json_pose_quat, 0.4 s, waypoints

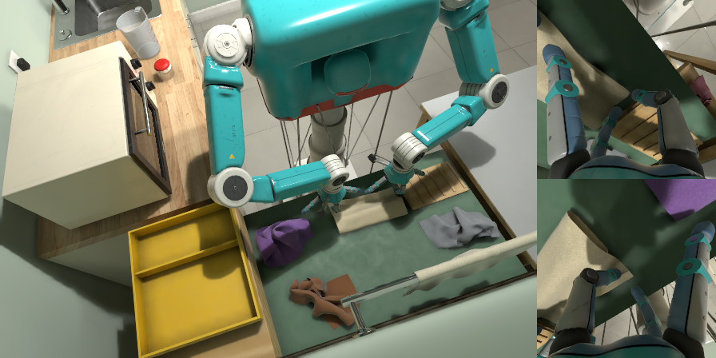R 280 -89 782, 0 1 -100, -100 -9 0, 25, tips 0 -19 123, 94 0 110, 0 19 123, -96 0 108. L 283 125 784, 0 1 -100, -100 -2 0, 24, tips 0 19 123, 92 0 112, 0 -19 123, -96 0 109. Base. Camera 670 -264 1773, -48 0 -88, 25 96 -14
{"right": {"position": [0.280, -0.089, 0.782], "rotation": [0.003, -0.738, 0.675, 0.002], "gripper": 0.025, "thumb": [0.000, -0.019, 0.123], "index": [0.094, 0.000, 0.110], "middle": [0.000, 0.019, 0.123], "ring": [-0.096, 0.000, 0.108]}, "left": {"position": [0.283, 0.125, 0.784], "rotation": [0.005, -0.715, 0.699, 0.003], "gripper": 0.024, "thumb": [0.000, 0.019, 0.123], "index": [0.092, 0.000, 0.112], "middle": [0.000, -0.019, 0.123], "ring": [-0.096, 0.000, 0.109]}, "base": [0.000, 0.000, 0.000]}

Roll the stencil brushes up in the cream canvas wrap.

{"right": {"position": [0.289, -0.073, 0.839], "rotation": [0.004, -0.595, 0.804, 0.003], "thumb": [0.000, -0.020, 0.123], "index": [0.096, 0.000, 0.109], "middle": [0.000, 0.020, 0.123], "ring": [-0.096, 0.000, 0.109]}, "left": {"position": [0.286, 0.196, 0.846], "rotation": [0.005, -0.538, 0.843, 0.001], "gripper": 0.025, "thumb": [0.000, 0.020, 0.123], "index": [0.096, 0.000, 0.108]}, "base": [0.000, 0.000, 0.001]}
